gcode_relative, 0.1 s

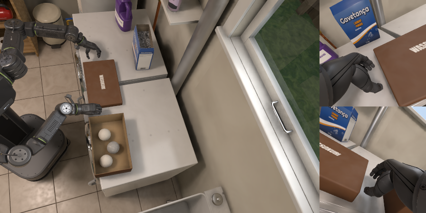R 437 323 49, 16 38 -91, 76 53 36, 33, tips 13 16 105, 18 62 105, 3 62 106, -10 63 102, -23 65 92. L 219 614 47, 23 -21 -95, -67 -74 0, 48, tips 12 -9 105, 18 -70 105, 3 -70 106, -11 -70 102, -23 -72 92. Camera 817 -84 1340, -5 44 -90, 86 47 19

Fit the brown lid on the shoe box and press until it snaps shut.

T1 G91 G1 X-2.0 Y2.2 Z-7.1 A0.0 B0.0 C0.0 S33.5
T2 G91 G1 X2.7 Y-3.2 Z-7.0 A0.0 B0.0 C0.0 S48.7
